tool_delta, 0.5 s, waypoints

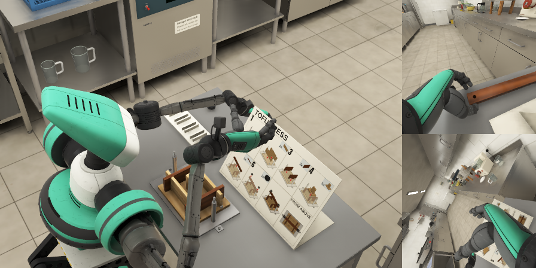R 147 889 966, 24 4 97, 93 26 -24, 96, tips 15 -12 123, 21 106 124, 4 106 125, -13 107 122, -28 104 102. L 271 1371 1377, 29 84 -46, -84 -1 -55, 45, tips 15 -17 124, 24 -77 126, 7 -77 125, -10 -41 66, -22 -39 60. Base. Camera 1409, 0 70 71, 100 -1 0

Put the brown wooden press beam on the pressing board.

R500500500500499500500 L499500520501500500501t500499500i500501500r500500500l500500500 B500500500
